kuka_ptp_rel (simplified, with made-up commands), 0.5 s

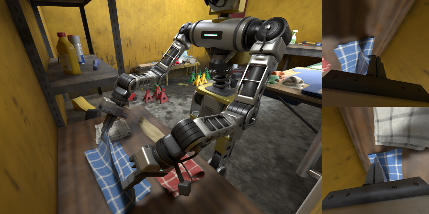R joints 44 1 -39 68 10 -71 -54, 621 -31 909, 58 8 -81, -82 0 -58, 2. L joints 30 8 7 76 29 -67 -99, 629 247 907, 66 -30 -69, 74 14 66, 2. Torso joints 483. Base. Camera 685 517 1269, -46 -76 -46, -85 52 -2

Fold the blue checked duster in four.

R: PTP_REL {A1 -3.95, A2 0.95, A3 -0.63, A4 0.19, A5 0.61, A6 1.18, A7 0.07}
R: GRIP(0.2)
L: PTP_REL {A1 -4.78, A2 -0.55, A3 -0.20, A4 0.27, A5 0.95, A6 4.30, A7 -1.67}
